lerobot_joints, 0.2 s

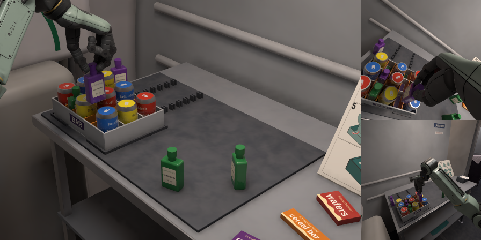R joints -1 -2 133 -23 -99 27, 500 -55 1068, 1 -2 -100, 81 -59 2, 11, tips 20 39 149, 31 70 150, 8 71 150, -14 52 67. Torso joints 790. Camera -464 -716 1556, 80 36 -49, 40 -91 -1
{"j1.pos": -1.1, "j2.pos": -1.6, "j3.pos": 133.4, "j4.pos": -22.6, "j5.pos": -99.3, "j6.pos": 26.9, "grip.pos": 10, "thumb_x.pos": 19.6, "thumb_y.pos": 39.5, "thumb_z.pos": 148.6, "index_x.pos": 31.3, "index_y.pos": 69.6, "index_z.pos": 149.8, "middle_x.pos": 8.4, "middle_y.pos": 70.5, "middle_z.pos": 149.5, "ring_x.pos": -14.2, "ring_y.pos": 51.9, "ring_z.pos": 67.1, "t1.pos": 789.9}

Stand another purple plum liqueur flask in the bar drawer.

{"j1.pos": -1.1, "j2.pos": -1.7, "j3.pos": 133.0, "j4.pos": -22.6, "j5.pos": -98.9, "j6.pos": 27.3, "grip.pos": 0, "thumb_x.pos": 20.7, "thumb_y.pos": 51.5, "thumb_z.pos": 145.3, "index_x.pos": 29.8, "index_y.pos": 63.7, "index_z.pos": 147.7, "middle_x.pos": 8.1, "middle_y.pos": 64.7, "middle_z.pos": 146.9, "ring_x.pos": -14.3, "ring_y.pos": 52.0, "ring_z.pos": 67.2, "t1.pos": 789.8}
